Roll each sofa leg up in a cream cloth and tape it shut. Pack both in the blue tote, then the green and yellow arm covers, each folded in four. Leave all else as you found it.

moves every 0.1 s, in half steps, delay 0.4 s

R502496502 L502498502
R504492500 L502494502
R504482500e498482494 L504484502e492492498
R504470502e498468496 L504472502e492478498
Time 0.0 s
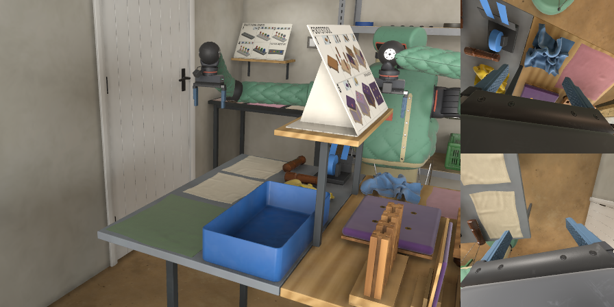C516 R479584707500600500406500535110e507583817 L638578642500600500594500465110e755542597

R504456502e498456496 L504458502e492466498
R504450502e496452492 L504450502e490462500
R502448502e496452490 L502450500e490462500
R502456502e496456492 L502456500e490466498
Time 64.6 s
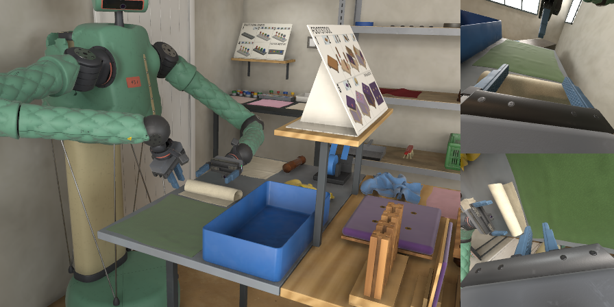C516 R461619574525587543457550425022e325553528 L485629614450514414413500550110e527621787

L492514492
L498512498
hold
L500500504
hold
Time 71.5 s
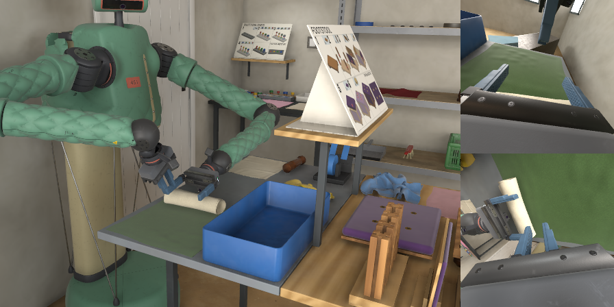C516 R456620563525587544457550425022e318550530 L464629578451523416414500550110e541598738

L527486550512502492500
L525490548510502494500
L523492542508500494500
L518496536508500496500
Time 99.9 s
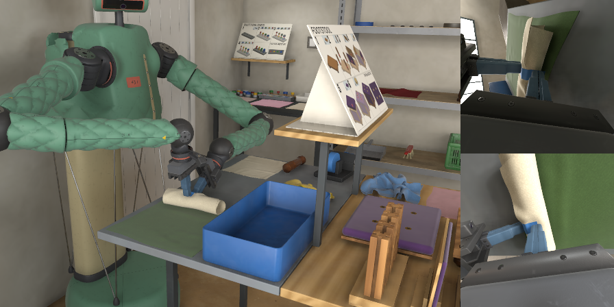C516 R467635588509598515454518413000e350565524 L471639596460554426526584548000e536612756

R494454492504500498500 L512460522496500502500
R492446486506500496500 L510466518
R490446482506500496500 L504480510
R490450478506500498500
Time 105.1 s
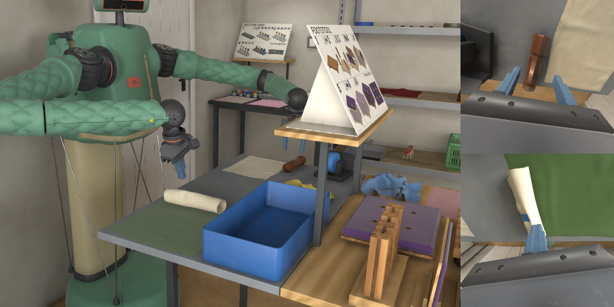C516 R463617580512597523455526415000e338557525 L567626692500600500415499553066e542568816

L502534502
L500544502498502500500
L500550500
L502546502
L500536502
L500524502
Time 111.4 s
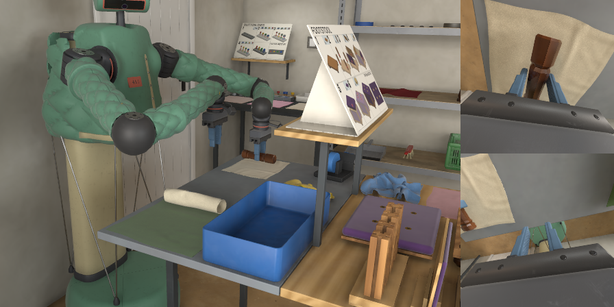C516 R487612659501600501451502413032e432572545 L532638699500600500449500414040e535580825

R498498504500500500503 L498498498
hold
hold
hold
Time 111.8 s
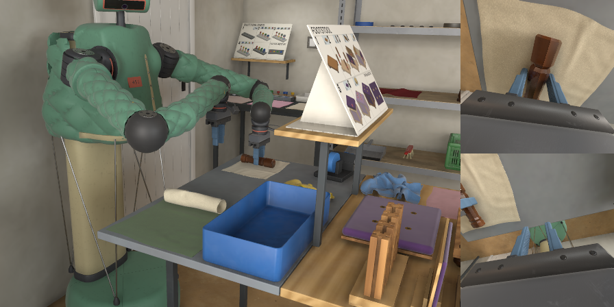C516 R490612664500600500451500413032e440571550 L532642699500600500450500414040e534582825

hold
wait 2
R496498496 L496498498
hold
R496498496 L496498498
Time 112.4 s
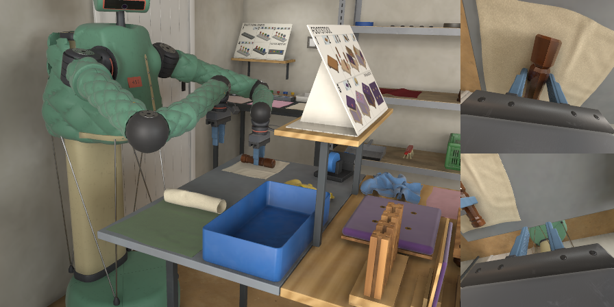C516 R490612664500600500451500413035e441571550 L532642699500600500450500414040e534582825

L496498498
hold
L498498498500500500520
hold
hold
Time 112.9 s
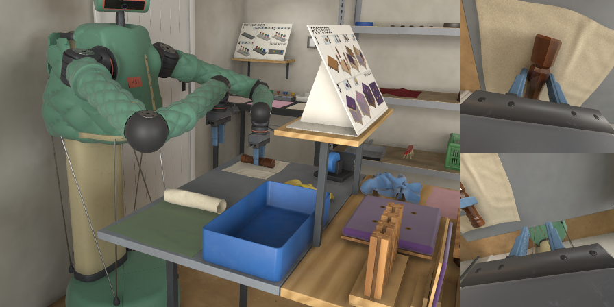C516 R489612664500600500451500413035e440571550 L532642699500600500450500414040e534582825

L496498500
hold
L498492500
L500488500
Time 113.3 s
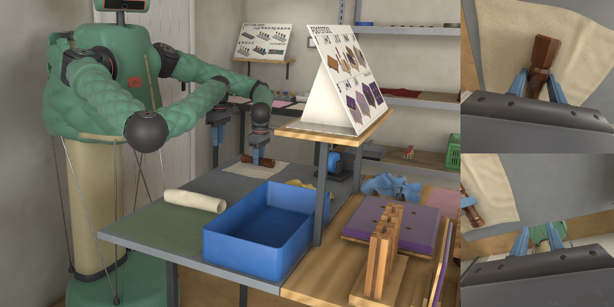C516 R489612664500600500451500413035e440571550 L532642699500600500450500414052e534583824

L500480500
L500474498
L504468498
L506464500
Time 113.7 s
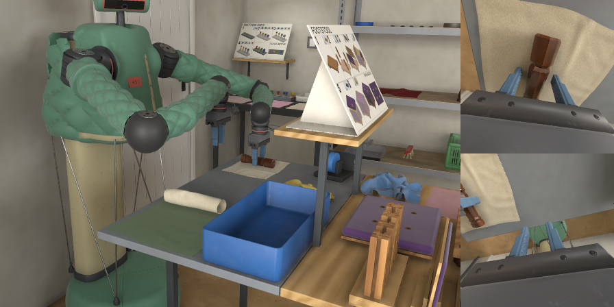C516 R489612664500600500451500413035e440571550 L531642699500600500450500414060e534583824

R500498506 L512460504
R504496516 L518458506500500500495
R512496528 L526460508
R518496538 L532466510500500500493
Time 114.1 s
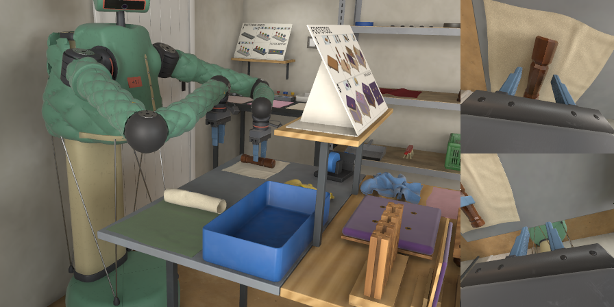C516 R489612664500600500451500413035e440571550 L533636699500600500450500414060e535581824

R521498548 L538474512500500500494
R525498556 L544482515500500498493
R529498564 L546498517500500498494
R533498570 L544512517500500500493e498494508
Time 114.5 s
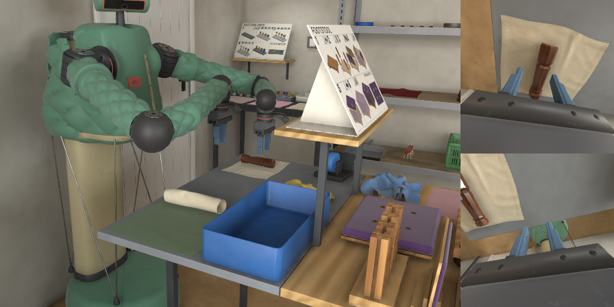C516 R492612668500600500451500413035e444572552 L538628700500600500450500414053e535577826

R537500576 L538524514500500500494
R539502583e563504573 L532532512500498500495
R541506585 L522538510
R545510585 L516538506500500498500
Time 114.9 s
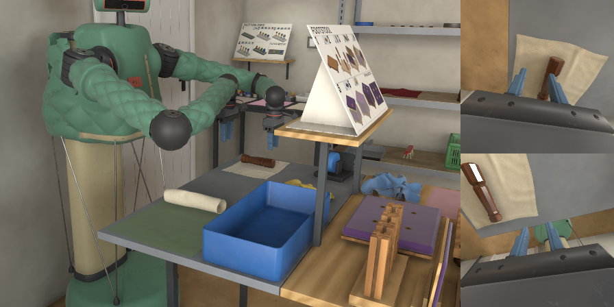C516 R498612681499600500451499413035e455573563 L548627704500600500450500414039e535574829

R545516585 L508536504
R543522581 L504534502
R543530575 L502530500
R543540571e531520570 L500524500
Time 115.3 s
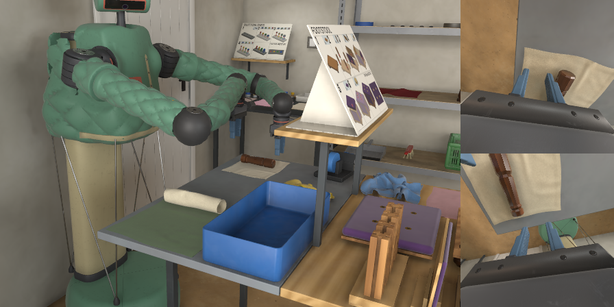C516 R507614699499600499451499413035e469574579 L554635707499600500450499413034e533575831

R537550556e521522558 L498516500
R529562542e513530550 L498512500
R522566524e504534532
R514564514 L498504498
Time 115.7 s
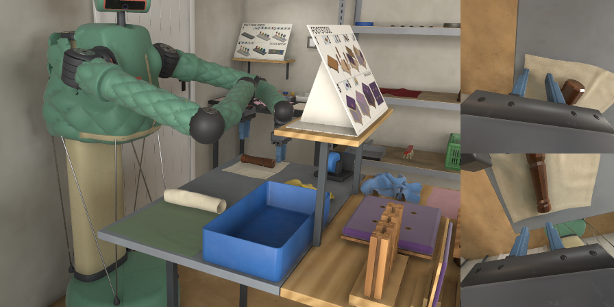C516 R518620717499600499451499413035e479577596 L556643707500600500450500413034e533577831

R508556504
R502550500
R502536498
R498526500
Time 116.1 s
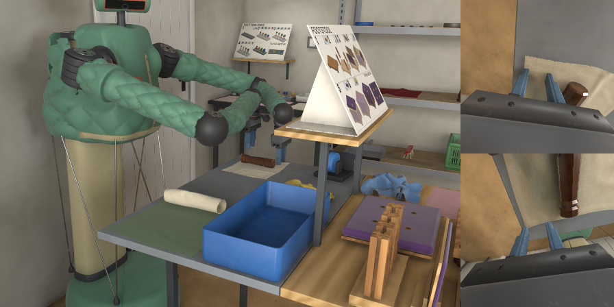C516 R523632725499600499451499413035e482582607 L556644707500600500450500413034e532578830

R498510500
hold
R498504498500500500497
hold
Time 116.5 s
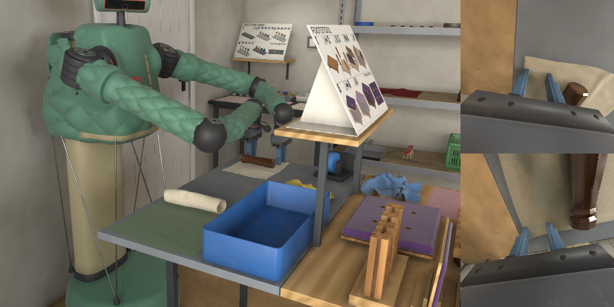C516 R525644726500600500451500413035e481588608 L556644707500600500450500413034e532578830

hold
hold
hold
R498504498500500500496 L498504500500500500494
L498502500
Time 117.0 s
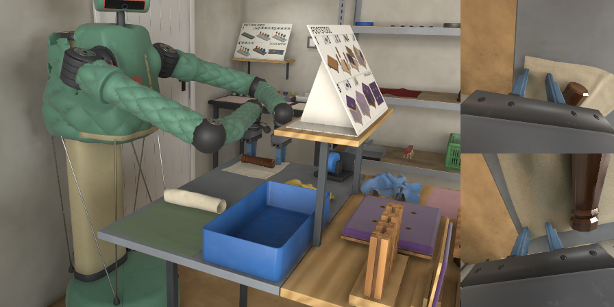C516 R525644726500600500451500413032e480589608 L556644707500600500450500413034e532578830

hold
hold
R496502498498500498493 L496502498498500500493
R494502496 L494502496
R494502492500500500494 L494502494500500500494
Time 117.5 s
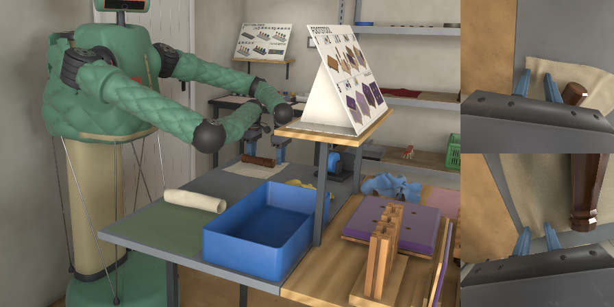C516 R525644726500600500451500413028e480589608 L556644707500600500450501413028e533578830

R492502490 L492502492
R492502490500500500494 L492502492500500502494
R494502492 L492502492
R494502492498500500495 L494502492498500500495
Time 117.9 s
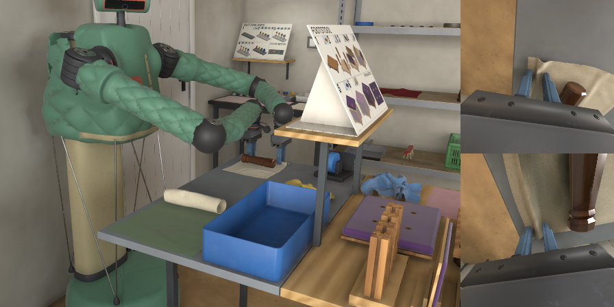C516 R525644726501600500451500413021e480589608 L556644707500600500450500413021e532578830

R494502492498502500495 L494502492498500500495
R494502492 L494502494500500500500
R494502494500500500500
hold
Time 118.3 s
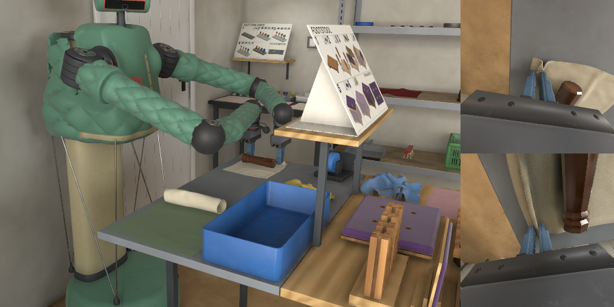C516 R524644724500600500451501413009e480589606 L555644706500600500450500413010e533579829

hold
hold
hold
R496492498502500500500 L496490498502500500500
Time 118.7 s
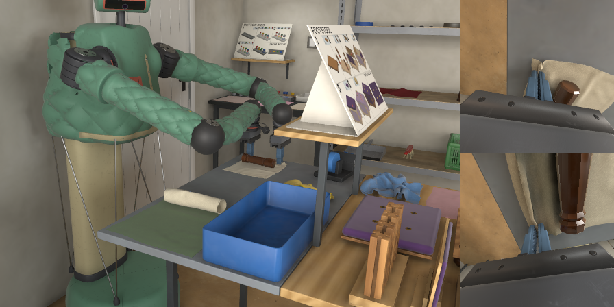C516 R524644723500600500450500413006e479589605 L555644705500600500450500414002e533579828

R496480498504500498500 L496480496502500498500
R496472496504500496500e500490492 L496472496504500496500
R494470494504500496500e498488488 L494470496506500496500
R492470492506500496500e494494486 L492470492506500496500
R490470490506500496500 L492472490506500496500
R490470486506500496500 L490472488506500496500
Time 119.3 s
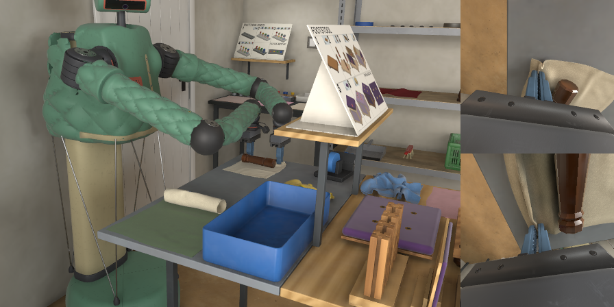C516 R524643723501600501450502413006e479589604 L554643704500600501450501414002e534579828

R488472484508500496500 L488472484506500496500
R486476480508500496500 L486476480508500496500
R484478476508500496500 L484480476508500496500
R482484472506500496500 L484484474508500496500
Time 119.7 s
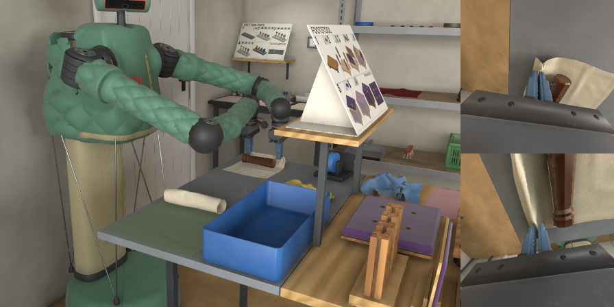C516 R522637721504600505451506413006e478586600 L553637703503600505450506414002e536577825

R480490474506500496500 L482488474508500496500
R480496472508500496500 L482496474508500496500
R480500472508498498500 L482502474506500496500
R482504474506500498500 L482502476506500496500
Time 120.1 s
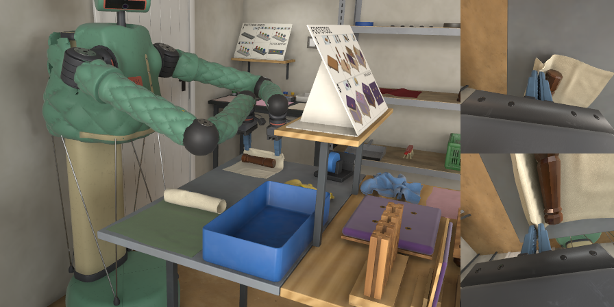C516 R520632717507599511451513414006e474586593 L551633699506599510450512414002e539577818

R484504476506500496500e474508468 L482500476506500496500e513504460
R484502476506500496500 L484500476506500496500e517492460
R484500476506500496500 L486498478506500496500e516486462
R486500480 L486498480506500496500e514486466
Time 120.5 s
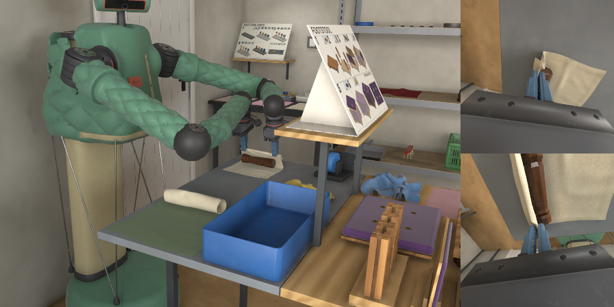C516 R516631711509598516452519414006e468588585 L548632693509598516451518415002e542578810

R486500482504500498500 L488498482504500496500e512488470
L492498492
L496496498
R498498502
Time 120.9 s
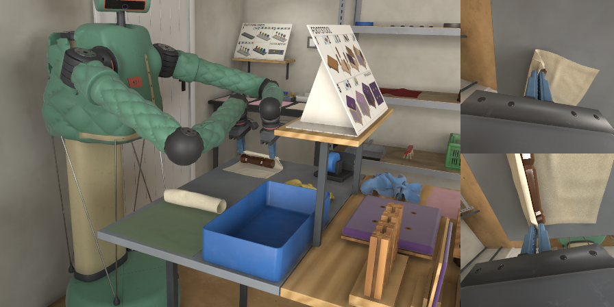C516 R514632706512597521452524416006e462590578 L545633688512597520451523416002e545577803

hold
hold
R496498496500500498510 L496498496500500500514
R496498494 L496498494
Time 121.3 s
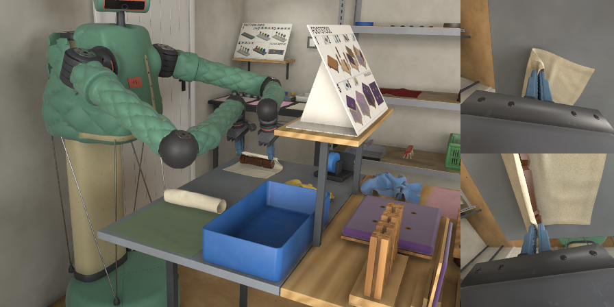C516 R512633703513597522452526416006e459591575 L544632686513597522452526416002e547575799

R494498492500500500500 L494498492
R492498490 L492498490
R490500488 L490500486e506496480
R488500484 L488500482e508490476
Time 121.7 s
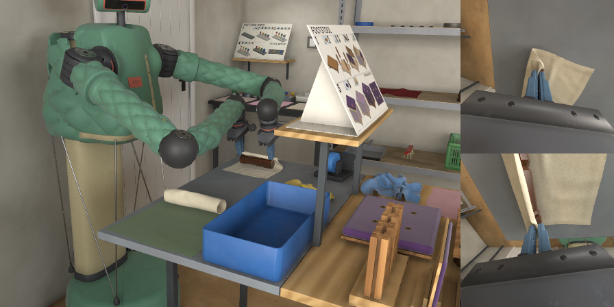C516 R512633703513597522452526416011e459591575 L544633686513597522451526416002e547575799

R486502478 L486500480e508488472
R486506476 L484504480e508488470
R486508480 L486508478e506500472
R486508480 L486510480e504508474
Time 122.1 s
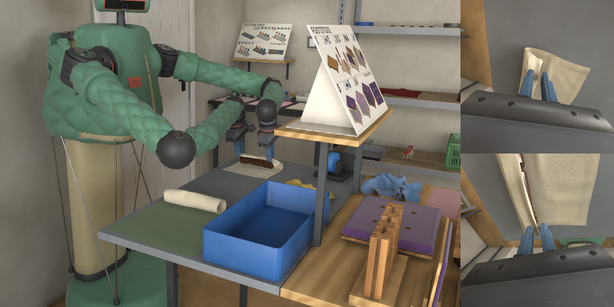C516 R511633701513597522452526416016e457591573 L543633684513597522451526416016e547575796

R488504480 L486502480e502512474
R488494480 L486492480e502508472
R486480480 L486480480e504500474
R488470482 L488470482e506490476
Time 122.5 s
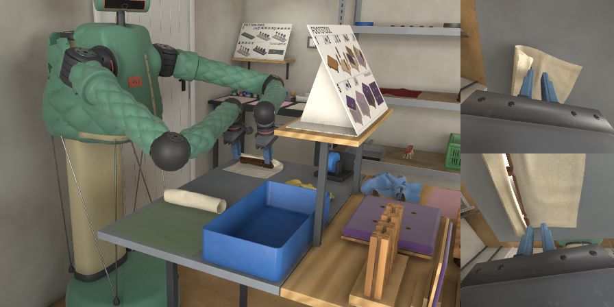C516 R509635697513597522452526416016e453591569 L540635679513597522452526416016e549572791

R490460486 L490458486e510468478
R492456490 L492456490e512454480
R494470496 L496468494e508466484
R496488500 Le504486492
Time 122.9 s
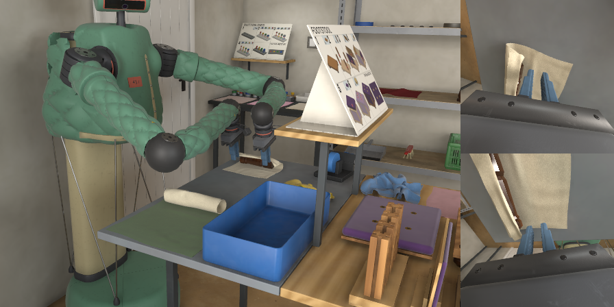C516 R506634692513597522452526416016e450590565 L538634675513597522451526416016e550573787

hold
hold
R490488486
R480478470 L496496500
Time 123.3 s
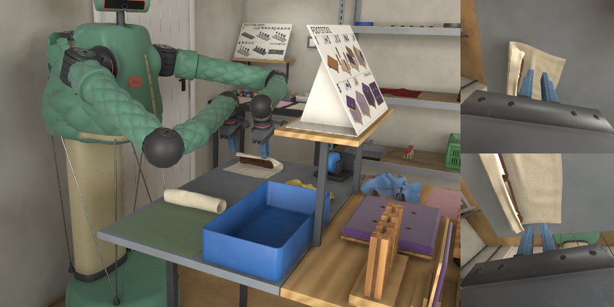C516 R505627690513597522452526416016e450586563 L537626673513597522452526416016e552565784

R475472458498500500500 L498490502494506500500
R471472452496498502500 L502486502486514498500
R471474444 L504484506482516498500
R471476438498498502500e449474453 L504482508480518498500
